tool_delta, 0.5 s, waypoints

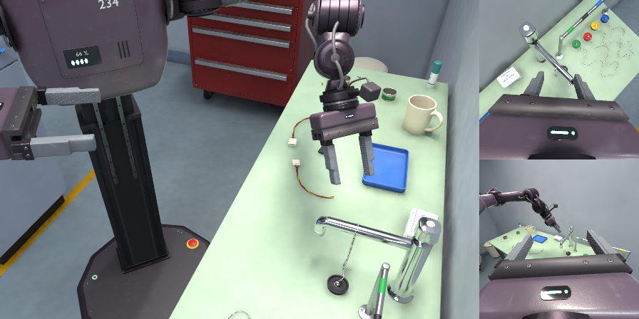R -209 338 478, 98 7 20, 20 -4 -98, 110. L 205 530 572, 19 82 -53, -94 0 -34, 60. Camera 784, 0 66 76, 100 0 0

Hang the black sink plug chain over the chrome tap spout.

R499500500500500500500 L500500478500499500501
